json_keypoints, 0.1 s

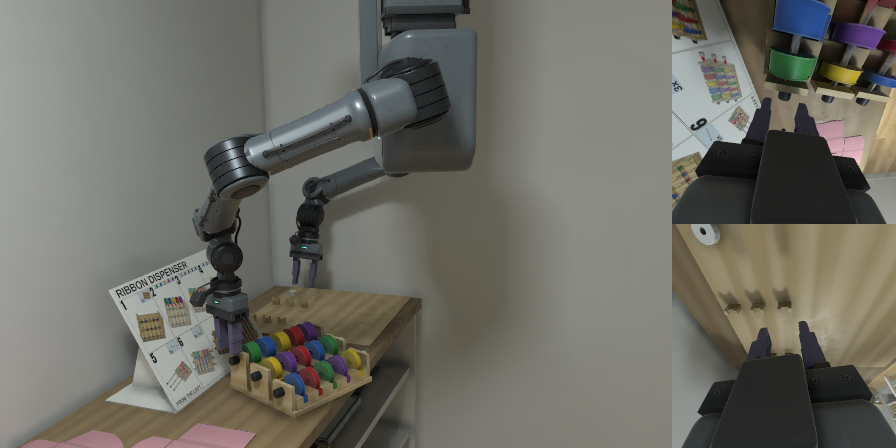R 279 -571 92, 14 16 -98, -95 28 -9, 42. L 428 17 120, 1 0 -100, -70 72 0, 36. Base. Camera 205 1434 677, -2 -98 -20, -100 2 -3
{"right": {"points": [262.2, -589.5, 209.5, 308.7, -579.3, 95.1, 249.9, -561.9, 89.4]}, "left": {"points": [427.2, 16.6, 240.5, 408.6, 37.0, 120.4, 447.6, -3.0, 120.5]}, "base": [0.0, 0.0, 0.000]}

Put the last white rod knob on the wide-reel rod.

{"right": {"points": [288.2, -623.6, 208.3, 325.1, -623.6, 90.1, 265.9, -607.1, 87.5]}, "left": {"points": [427.5, 16.6, 240.6, 408.8, 37.1, 120.5, 447.7, -3.0, 120.6]}, "base": [0.1, 0.0, 0.000]}
